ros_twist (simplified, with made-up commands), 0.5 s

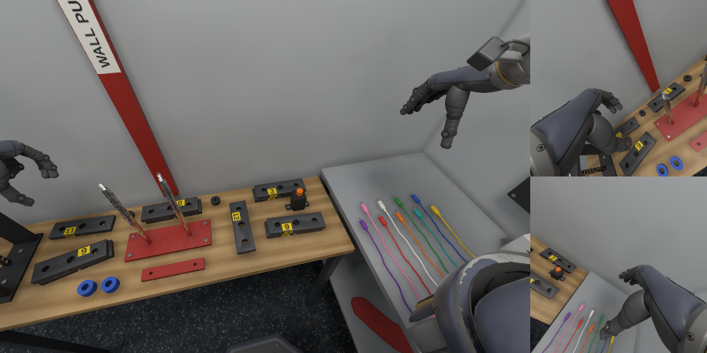R 418 -419 1147, 0 0 -100, 100 0 0, 96, tips 15 -12 123, 21 106 124, 4 106 125, -13 107 122, -28 104 102. L 493 366 1068, -2 -7 -100, -99 13 1, 57, tips 15 -11 124, 24 -82 125, 6 -83 125, -10 -40 66, -22 -39 60. Base. Head -12 48. Camera 110 -17 1417, 66 -15 -74, -22 -98 0

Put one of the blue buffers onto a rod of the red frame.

right_twist: {linear: {x: 0.000, y: 0.000, z: 0.000}, angular: {x: 0.00, y: 0.00, z: 0.00}}
right_gripper: {position: 0.096}
right_thumb: {thumb_x: 0.000, thumb_y: 0.000, thumb_z: 0.000}
right_index: {index_x: 0.000, index_y: 0.000, index_z: 0.000}
right_middle: {middle_x: 0.000, middle_y: 0.000, middle_z: 0.000}
right_ring: {ring_x: 0.000, ring_y: 0.000, ring_z: 0.000}
right_little: {little_x: 0.000, little_y: 0.000, little_z: 0.000}
left_twist: {linear: {x: -0.092, y: -0.015, z: -0.220}, angular: {x: -0.19, y: 0.05, z: -0.35}}
left_gripper: {position: 0.042}
left_thumb: {thumb_x: 0.000, thumb_y: -0.016, thumb_z: -0.002}
left_index: {index_x: -0.001, index_y: 0.015, index_z: 0.000}
left_middle: {middle_x: 0.001, middle_y: 0.008, middle_z: -0.002}
left_ring: {ring_x: 0.000, ring_y: 0.000, ring_z: -0.003}
left_little: {little_x: 0.000, little_y: -0.001, little_z: -0.002}
cmd_vel: {linear: {x: 0.000, y: 0.000}, angular: {z: 0.000}}
head: {pan: 0.00, tilt: 0.00}
